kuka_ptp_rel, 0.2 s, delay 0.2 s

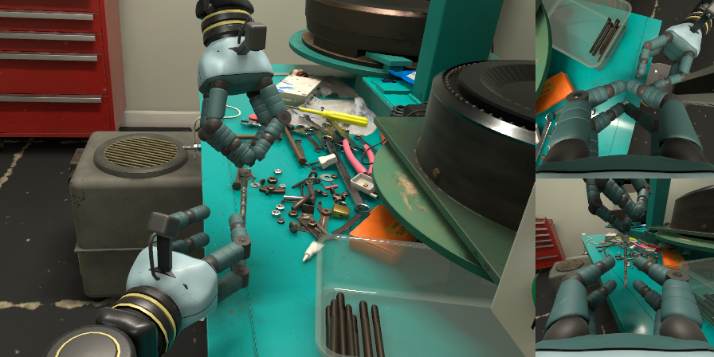R joints -22 8 -40 112 83 -23 -1, 316 140 81, 45 89 0, 89 -45 0, 23, tips 19 -20 131, 19 20 131, -19 20 131, -19 -20 131. L joints 33 93 -42 138 -77 53 -126, 354 195 149, 15 -54 -83, -96 -26 -1, 0, tips 19 8 127, 19 -5 125, -19 -6 126, -19 6 126. Torso joints 684. Camera 293 -324 398, 14 87 -47, 99 -13 6

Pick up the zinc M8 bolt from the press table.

R: PTP_REL {A1 0.05, A2 0.16, A3 0.10, A4 0.70, A5 -1.33, A6 -0.13, A7 1.64}
R: GRIP(1.2)
R: SET_thumb({thumb_x 0.0, thumb_y 1.7, thumb_z -0.6})
R: SET_index({index_x 0.0, index_y -1.1, index_z -0.5})
R: SET_middle({middle_x 0.0, middle_y -1.1, middle_z -0.4})
R: SET_ring({ring_x 0.0, ring_y 1.6, ring_z -0.5})
L: PTP_REL {A1 -0.27, A2 1.88, A3 -2.00, A4 -0.54, A5 4.75, A6 -3.67, A7 -5.64}
L: SET_thumb({thumb_x 0.0, thumb_y -20.2, thumb_z -11.6})
L: SET_index({index_x 0.0, index_y 27.9, index_z -18.0})
L: SET_middle({middle_x 0.0, middle_y 27.3, middle_z -19.8})
L: SET_ring({ring_x 0.0, ring_y -27.8, ring_z -19.4})
